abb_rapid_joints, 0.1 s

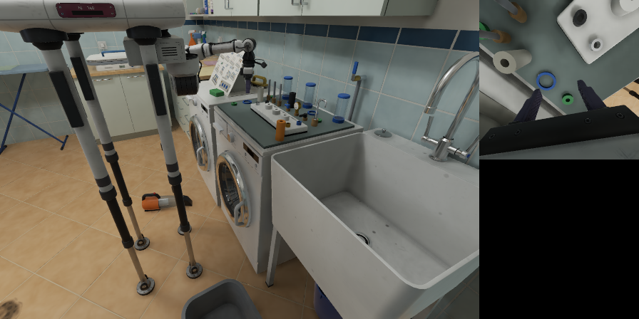R joints -85 98 77 119 -104 -98 -8, 612 168 952, -1 0 -100, -47 -88 1, 70. Torso joints 584. Base. Camera 78 -1023 1307, 31 78 -53, 93 -38 -1
MoveAbsJ [-84.8,98.0,77.1,119.3,-103.9,-97.6,-8.1], vmax, fine, tool0;
g_MoveTo 69.8;
Set_torso [584.2];
Set_base [0.0,0.0,0.0];

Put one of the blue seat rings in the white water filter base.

MoveAbsJ [-86.1,95.7,80.2,117.7,-100.0,-96.1,-2.3], vmax, fine, tool0;
Set_base [-0.1,0.0,0.0];
